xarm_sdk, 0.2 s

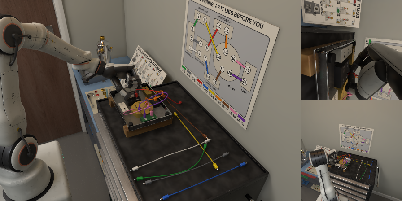R 563 199 80, 33 -73 -60, 91 42 0, 0, tips 24 53 154, 26 79 157, 9 64 89, -14 61 80, -32 60 72. Base. Camera 238 -651 740, 34 72 -60, 91 -42 0
arm.set_servo_cartesian([563.1, 199.0, 79.8, -179.9, 53.1, 114.8])
arm.set_gripper_position(0)
arm.move_thumb(24.5, 53.2, 153.9)
arm.move_index(25.8, 79.4, 157.4)
arm.move_middle(9.2, 63.8, 88.8)
arm.move_ring(-14.3, 61.2, 79.7)
arm.move_little(-31.5, 59.5, 72.2)
base.move(0.0, 0.0, 0.0)

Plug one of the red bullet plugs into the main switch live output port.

arm.set_servo_cartesian([562.4, 197.9, 77.1, -179.6, 53.2, 115.0])
arm.move_thumb(25.5, 51.6, 154.0)
arm.move_index(26.8, 81.4, 157.4)
arm.move_middle(9.2, 63.8, 88.5)
arm.move_ring(-14.1, 61.2, 79.6)
arm.move_little(-31.1, 59.5, 72.1)
